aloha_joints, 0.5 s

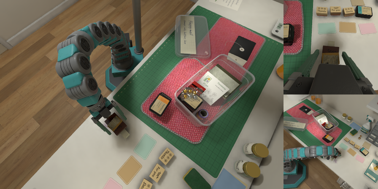R joints -15 8 14 8 -5 32 -43, 667 -13 830, 42 33 -85, 62 -79 0, 80. Torso joints 172. Camera 801 97 1459, -39 3 -92, 12 99 -2
[-0.257, 0.138, 0.241, 0.141, -0.085, 0.555, -0.743, 0.99, 0.172]

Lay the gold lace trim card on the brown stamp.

[-0.237, 0.121, 0.246, 0.105, -0.086, 0.614, -0.768, 0.99, 0.172]
